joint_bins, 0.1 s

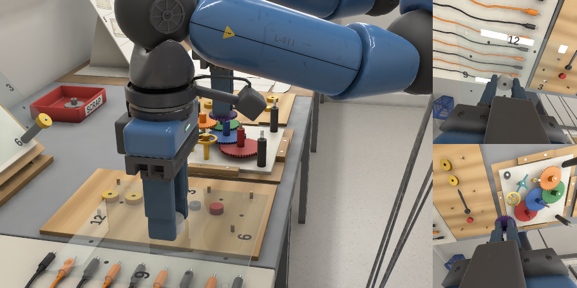R joints -41 15 92 0 -107 41, 417 75 131, -1 1 -100, 0 -100 -1, 13. L joints 34 6 104 0 -110 -34, 400 428 128, 0 0 -100, 0 -100 0, 33. Torso joints 831. Base. Camera 231 913 440, 21 -89 -40, -97 -22 -1

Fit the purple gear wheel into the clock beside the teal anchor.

139 128 127 128 128 117 0 128 128 128 128 128 128 0 128 128 128 128
